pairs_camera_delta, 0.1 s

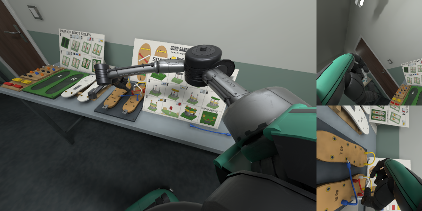R -173 -100 598, 47 32 82, -56 -61 56, 15, tips 17 26 107, 17 68 108, 6 43 74, -10 40 66, -21 39 60. L -406 -223 13, -42 0 91, 29 95 13, 15, tips 17 -25 107, 17 -68 108, 7 -43 75, -10 -40 66, -21 -39 60. Base. Head -30 38. Camera 459, 6 -72 -69

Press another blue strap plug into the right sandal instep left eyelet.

R: position x=-3 y=+4 z=+6 rotation rx=-2.1 ry=-2.3 rz=+8.7 grip=-1 thumb thumb_x=+0 thumb_y=+0 thumb_z=+0 index index_x=+0 index_y=+0 index_z=+0 middle middle_x=+0 middle_y=+0 middle_z=+0 ring ring_x=+0 ring_y=+0 ring_z=+0 little little_x=+0 little_y=+0 little_z=+0 | L: position x=+0 y=+0 z=+0 grip=+1 thumb thumb_x=+0 thumb_y=+0 thumb_z=+0 index index_x=+0 index_y=+0 index_z=+0 middle middle_x=+0 middle_y=+0 middle_z=+0 ring ring_x=+0 ring_y=+0 ring_z=-1 little little_x=+0 little_y=+0 little_z=+0 | base forward=+0 left=+0 turn_left=+0.0
